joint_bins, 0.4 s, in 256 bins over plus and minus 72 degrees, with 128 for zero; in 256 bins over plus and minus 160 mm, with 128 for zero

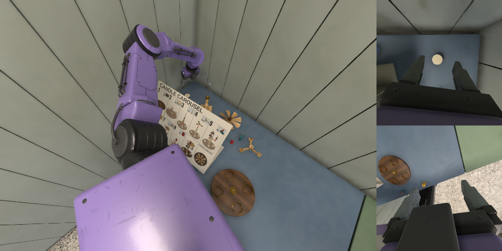R joints 151 74 56 134 -21 -121 98, 337 -257 354, 0 0 -100, 0 -100 0, 94. L joints 133 61 4 70 -56 -64 -77, 460 685 137, -2 33 -94, 100 2 -1, 62. Torso joints 825. Base. Head 59 56. Camera 87 61 709, 29 48 -83, 85 -52 0

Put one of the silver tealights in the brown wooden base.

128 128 128 128 128 128 128 255 105 125 136 119 131 142 122 168 128 128 128 128 128 128
